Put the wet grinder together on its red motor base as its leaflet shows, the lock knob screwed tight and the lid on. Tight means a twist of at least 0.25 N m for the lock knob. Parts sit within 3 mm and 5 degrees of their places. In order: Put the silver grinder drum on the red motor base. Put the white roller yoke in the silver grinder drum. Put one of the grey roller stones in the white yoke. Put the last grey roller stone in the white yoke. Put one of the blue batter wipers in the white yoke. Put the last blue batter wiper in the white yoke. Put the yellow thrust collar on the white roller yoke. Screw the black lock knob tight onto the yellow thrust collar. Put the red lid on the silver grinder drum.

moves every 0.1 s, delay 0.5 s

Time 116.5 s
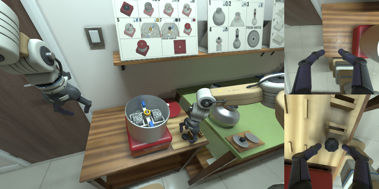C538 R569644328500600500542500409055t500464646i500536646e607541307 L437570314492597523596502527035t500526646i500474647e409487256 E486538

Rt500512500
Rt500511500i500489500
Rt500504499i500493499
Rt500510496i500484495
Rt500517493i500473489
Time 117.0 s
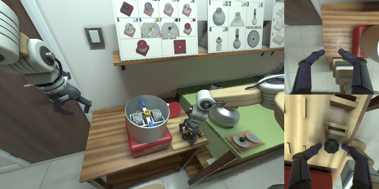C538 R569644328500600500542500409046t500469646i500532646e607541307 L437570314492597523596502527035t500526646i500474647e409487256 E486538

Rt500519493i500473489
Rt500519493i500472489
hold
hold
R499488499
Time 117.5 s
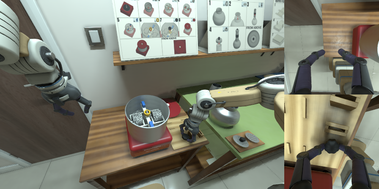C538 R569644328500600500542500409031t500476645i500524646e607541307 L437570314492597523596502527035t500526646i500474647e409487256 E486538

R498477499500499500500
R494463500500492500500
R488455500500485500500
R483448500500478500500e490468502
R480445501500473499500e487466503
R479444501500471499500e485467502
R479444501499471500500e483464500
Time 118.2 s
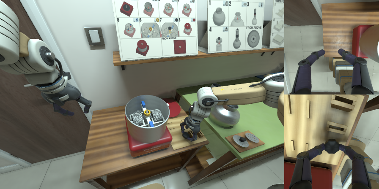C538 R568636328500600501546501411030t500477645i500524646e608537306 L437570314492597523596502527035t500526646i500474647e409487256 E486538

R479444500499471500500e481460497
R478443501500471499500e478456494
R478443501500471499500e476457491
R476444501499470500500e474461491
R468451501499465500500e467463491
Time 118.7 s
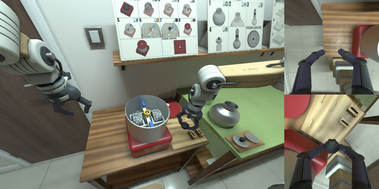C538 R559610329499600501580501440030t500477645i500524646e604521306 L437570314492597523596502527035t500526646i500474647e409487256 E486538

R459460502500459500500e457467493
R451473504500454500500e450476498
R445485504500452500500e447489504
R443494504501453500500e446497505
R443496503501453500500
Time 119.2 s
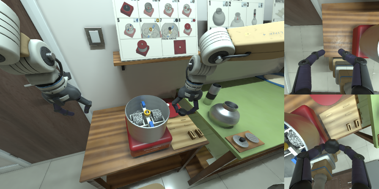C538 R547583330499600501599501489030t500477645i500524646e593500302 L437571314492597523596502527035t500526646i500474647e409487256 E486538

R445500503501452501500
R453505503501456501500
R471513502501471501500
R489518500501487501500
R500516499
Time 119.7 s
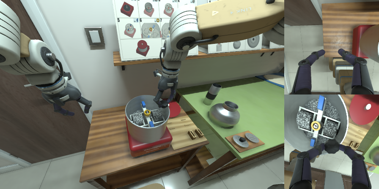C538 R520575333500600501575500566030t500477645i500524646e566492301 L437570314492597523596502527035t500526646i500474647e409487256 E486538

R502510499
R501504499
R501501499
R501500499
hold
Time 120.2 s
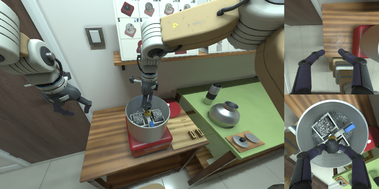C538 R507582334499600501540500592030t500477645i500524646e554496302 L437570314492597523596502527035t500526646i500474647e409487256 E486538

hold
hold
hold
hold
R502499499
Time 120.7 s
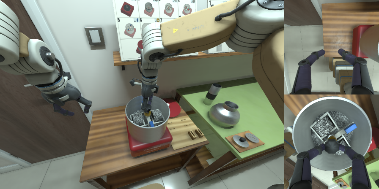C538 R507583334499600501540500591030t500477645i500524646e554497303 L437570314492597523596502527035t500526646i500474647e409487256 E486538

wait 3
R501501498500500499500
R501503498
R501505499499500499500
R501506499
R501506499
R501505499
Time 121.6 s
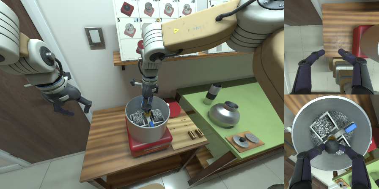C538 R507584334499600501540499591030t500477645i500524646e554497303 L437570314492597523596502527035t500526646i500474647e409487256 E486538

R501503498
hold
R501500498
hold
R501500498500504500500
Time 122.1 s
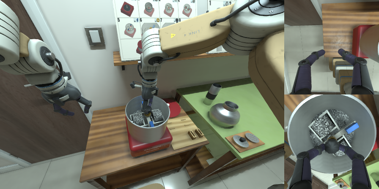C538 R507587334500600500540500592030t500477645i500524646e553498304 L437570314492597523596502527035t500526646i500474647e409487256 E486538

R501500498500524500500
R501500499500545500500
R500500499500558500500
R500500499500560500500
R501500499500561500500
R501500499500560500500e498507504
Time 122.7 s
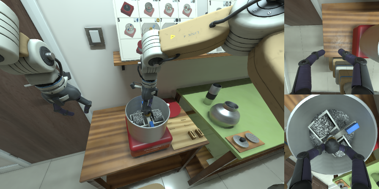C538 R507587334500600501545500589030t500477645i500524646e554499305 L437570314492597523596502527035t500526646i500474647e409487256 E486538

R501500499500561500500e497503501
R501500499500561500500e497501500
R501500500500560500500e497501500
R501500500500561500500
R502500499500560500500e498503501
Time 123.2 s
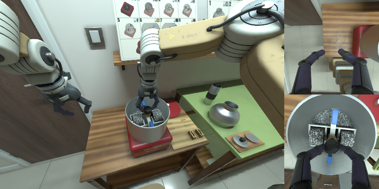C538 R507587334500600500599500511030t500477645i500524646e554504308 L437570314492597523596502527035t500526646i500474647e409487256 E486538

R502500499500561500500e498500499
R502500499500560500500
R502500499500561500500e499502501
R502500499500559500500e498499499
R502500499500560500500
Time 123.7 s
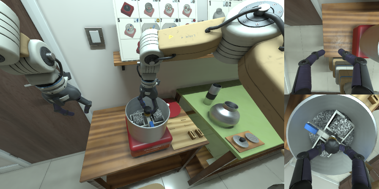C538 R507588334500600500558500418030t500477645i500524646e554505308 L437571314492597523596502527035t500526646i500474647e409487256 E486538

R502500499500560500500e499502501
R503500498500560500500e499501501
R502500498500559500500e498500500
R502500498500561500500e499501500
R502500498500561500500e498502501
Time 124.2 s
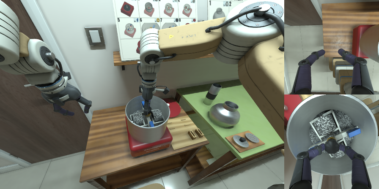C538 R507587334500600500458500409030t500477645i500524646e554504308 L437570314492597523596502527035t500526646i500474647e409487256 E486538

R502500498500561500500e499502501
R502500498500561500500e498501500
R502500498500561500500
R501500498500559500500e499503501
R501500498500556500500
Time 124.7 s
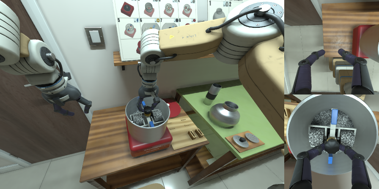C538 R508588334500600500400500492030t500477645i500524646e555504308 L437571314492597523596502527035t500526646i500474647e409487256 E486538

R501500498500536500500
R501500498500516500500e499502501
hold
hold
R501500499500498500500t500514495i500478492
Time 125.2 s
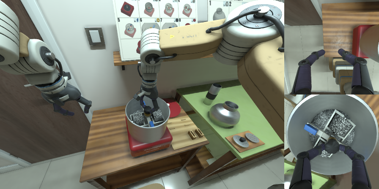C538 R508587334500600500444500583030t500477645i500524646e555505308 L437570314492597523596502527035t500526646i500474647e409487256 E486538

R501500499500497500500t500505499i500492498
R501500499500495500500t500499500i500501500
R501500499500490500500t500497500i500503500
R500500499500471500500t500495500i500504500
R500499499500452500500t500494500i500505500
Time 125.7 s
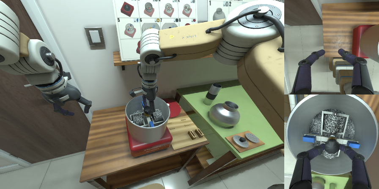C538 R508588334500600500465500594030t500477645i500524646e555505308 L437570314492597523596502527035t500526646i500474647e409487256 E486538

R501499499500442500500e496490493
R501499498500442500500
R501498498500441500500
R500498499500440500500
R500499499500440500500
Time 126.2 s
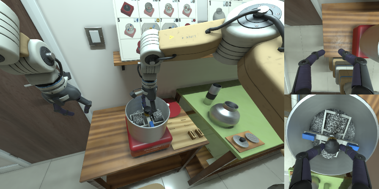C538 R507588334500600500440500580039t500472645i500528646e554503307 L437570314492597523596502527035t500526646i500474647e409487256 E486538

R500499499500442500500
R501498499500442500500e498499499
R501498499500442500500e500504503
R501499499500440500500
R500499499500440500500e497501500
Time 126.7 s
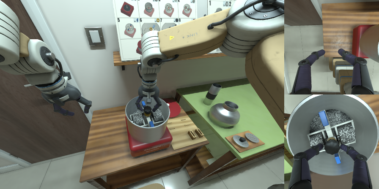C538 R507588334500600500401500488045t500469646i500531646e553499304 L437570314492597523596502527035t500526646i500474647e409487256 E486538

R500499498500440500500e498502501
R501499498500441500500e499503502
R501499499500440500500
R501498499500441500500e497501500
R501499499500441500500e498503502
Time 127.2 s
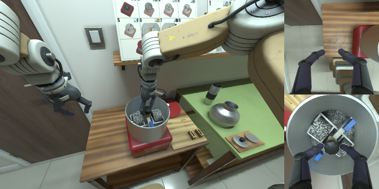C538 R508588334500600500460500408045t500469646i500531646e552498303 L437571314492597523596502527035t500526646i500474647e409487256 E486538

R501499499500440500500e499503502
R500499499500440500500e498502501
R500498499500441500500e498503501
R500499499500440500500
R501499499500441500500e498501500
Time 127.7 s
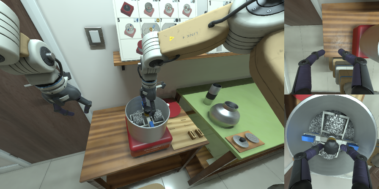C538 R508588334500600500559500419045t500469646i500531646e553498303 L437570314492597523596502527035t500526646i500474647e409487256 E486538

R501498498500440500500e500502502
R501499499500442501500e501503503
R501499499500440500500
R501499499500444500500
R500498498500463500500e497499498
